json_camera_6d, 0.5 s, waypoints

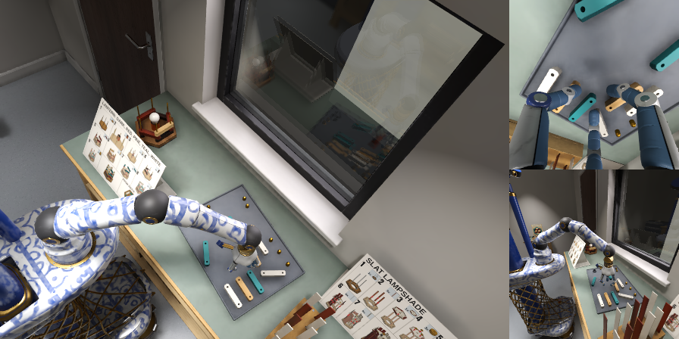R -51 347 1369, -15 53 84, 70 -54 47, 44, tips 0 -30 147, 26 15 147, -26 15 146. Base. Camera 1423, 15 -53 -83
{"arm": {"position": [-0.051, 0.347, 1.369], "rotation": [-0.699, -0.654, 0.291, 0.700, -0.541, 0.467], "gripper": 0.044, "thumb": [0.000, -0.030, 0.147], "index": [0.026, 0.015, 0.147], "middle": [-0.026, 0.015, 0.146]}, "base": [0.000, 0.000, 0.000]}

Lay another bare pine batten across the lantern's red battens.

{"arm": {"position": [-0.029, 0.430, 1.358], "rotation": [-0.570, -0.733, 0.372, 0.809, -0.422, 0.409], "gripper": 0.044, "thumb": [0.000, -0.030, 0.147], "index": [0.026, 0.015, 0.147], "middle": [-0.026, 0.015, 0.146]}, "base": [0.000, 0.000, 0.000]}
